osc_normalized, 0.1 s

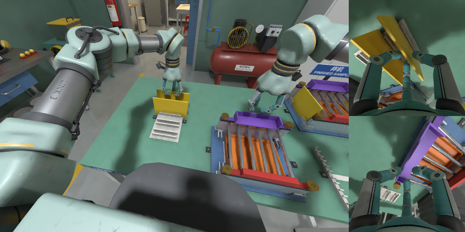R 513 -231 982, 0 0 -100, -100 1 0, 27, tips 0 -22 146, 19 11 146, -19 11 146. L 622 126 913, 0 0 -100, 100 0 0, 28, tips 0 22 147, 19 -11 147, -18 -11 147. Base. Camera 104 14 1330, 65 13 -75, 19 -98 0

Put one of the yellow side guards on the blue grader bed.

[0.000, 0.000, 0.000, 0.000, 0.000, 0.000, 0.61, 0.000, 0.000, 0.000, 0.000, 0.000, 0.000, 0.000, 0.000, 0.000, 0.000, 0.000, 0.000, 0.000, 0.000, 0.000, 0.61, 0.000, 0.000, 0.000, 0.000, 0.000, 0.000, 0.000, 0.000, 0.000, 0.000, 0.000, 0.000]
